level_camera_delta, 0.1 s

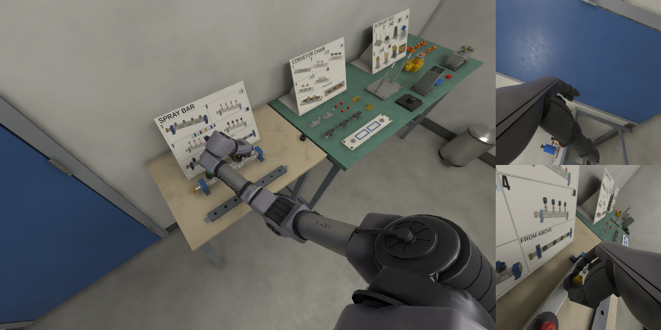R -39 716 526, -1 100 0, 67 1 74, 14, tips 15 26 124, 22 66 125, 5 45 63, -12 43 56, -28 40 51. L -500 726 -164, -67 72 -18, 66 45 -61, 96, tips 15 12 123, 26 -105 124, 5 -106 125, -16 -106 122, -40 -102 103. Base. Head -53 56. Camera 1655, 0 83 56, 100 0 0

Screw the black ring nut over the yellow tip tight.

R500500499500549499486t503511497i499488497m500500501r500500500l500499501 L500500500500500500500 B500500500
